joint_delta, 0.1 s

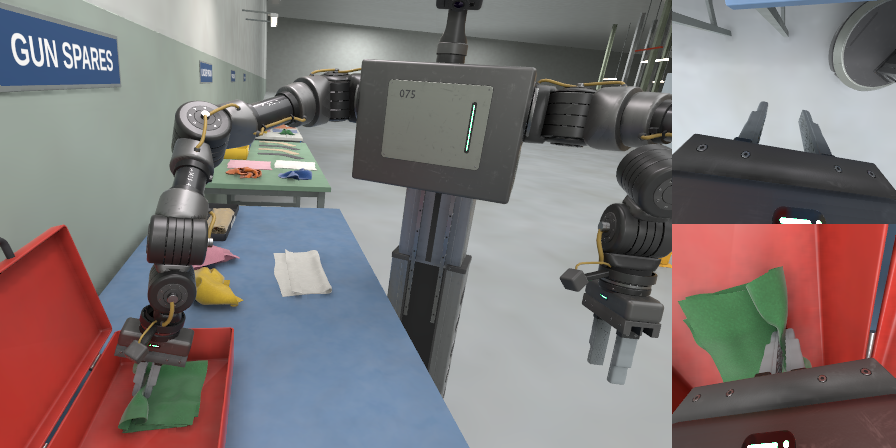R joints 79 21 -124 61 -55 -8 -80, 627 -330 829, 16 -23 -96, 56 -78 28, 7. L joints 97 58 -117 136 -73 -20 96, 377 362 983, 13 5 -99, -93 -34 -14, 45. Torso joints 841. Base. Camera 1034 190 1351, -87 -38 -32, -42 90 7

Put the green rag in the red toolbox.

R493497497486507503493498 L500499500499500501500500 B500500500
